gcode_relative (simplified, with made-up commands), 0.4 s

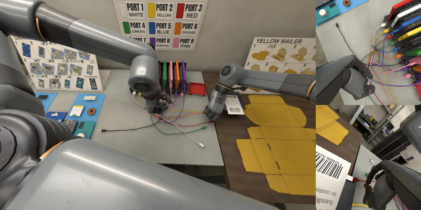R 466 -138 38, -1 16 -99, -100 5 2, 0, tips 17 34 108, 25 56 110, 6 45 64, -14 43 57. L 387 71 159, 43 -64 -64, 27 -58 77, 15, tips 17 -31 124, 25 -63 125, 6 -63 125, -13 -40 66. Base. Head 18 58. Camera 116 22 577, 51 17 -84, 31 -95 0

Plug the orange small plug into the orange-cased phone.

T1 G91 G1 X-8.5 Y18.0 Z33.2 A7.6 B-5.8 C18.3 S0.2
T2 G91 G1 X0.0 Y0.0 Z0.0 A0.0 B0.0 C0.0 S14.9
